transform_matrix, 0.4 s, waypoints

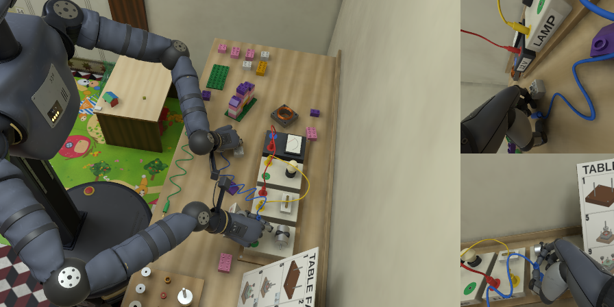R 683 -141 86, 29 61 -73, 90 -43 0, 2, tips 19 34 106, 20 57 108, 7 45 62, -10 43 55, -22 42 50. L 537 159 -1, -25 46 -85, -88 -48 0, 15, tips 17 -26 106, 17 -68 107, 6 -44 74, -10 -40 66, -22 -39 59. Base. Camera 644 -663 1104, -6 58 -81, 99 15 4
right matrix: 0.314 0.904 0.290 0.683 0.664 -0.427 0.613 -0.141 0.679 0.000 -0.734 0.086; gripper: 0.002; thumb: 0.019 0.034 0.106; index: 0.020 0.057 0.108; middle: 0.007 0.045 0.062; ring: -0.010 0.043 0.055; little: -0.022 0.042 0.050
left matrix: 0.406 -0.878 -0.254 0.537 -0.745 -0.479 0.465 0.159 -0.530 0.001 -0.848 -0.001; gripper: 0.015; thumb: 0.017 -0.026 0.106; index: 0.017 -0.068 0.107; middle: 0.006 -0.044 0.074; ring: -0.010 -0.040 0.066; little: -0.022 -0.039 0.059
base: 0.000 0.000 0.000

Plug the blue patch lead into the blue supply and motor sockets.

right matrix: 0.314 0.904 0.290 0.683 0.664 -0.427 0.613 -0.140 0.678 0.000 -0.735 0.086; gripper: 0.000; thumb: 0.020 0.045 0.100; index: 0.021 0.047 0.101; ring: -0.010 0.044 0.055; little: -0.022 0.043 0.050
left matrix: 0.406 -0.879 -0.251 0.537 -0.744 -0.477 0.468 0.159 -0.531 -0.003 -0.848 -0.002; gripper: 0.008; thumb: 0.018 -0.031 0.106; index: 0.018 -0.061 0.108; middle: 0.006 -0.043 0.074; ring: -0.010 -0.040 0.065; little: -0.021 -0.039 0.060
